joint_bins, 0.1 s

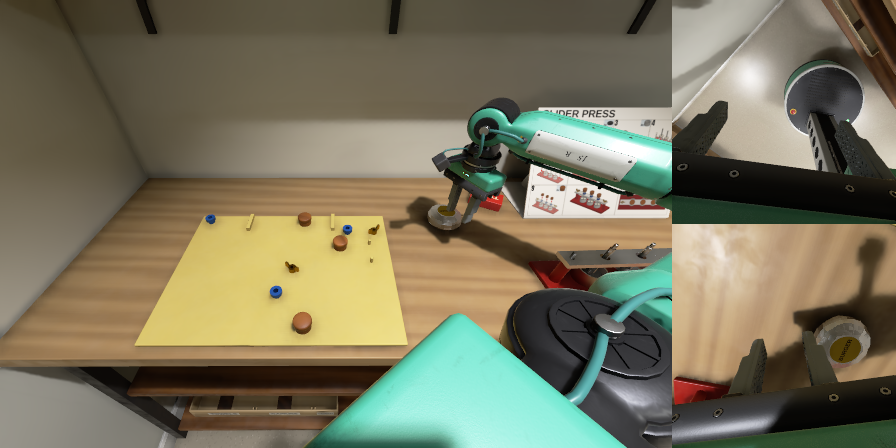R joints 79 107 -75 119 -85 92 113, 344 -580 123, 0 0 -100, 98 -18 0, 37. L joints 6 122 23 126 132 -93 42, 350 351 329, 0 0 -100, 0 -100 0, 110. Torso joints 611. Base. Head -37 42. Camera 119 -52 529, 59 -45 -66, -61 -80 0

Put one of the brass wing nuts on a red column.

126 116 129 126 127 127 131 86 128 128 128 128 128 128 128 255 128 128 128 128 128 128
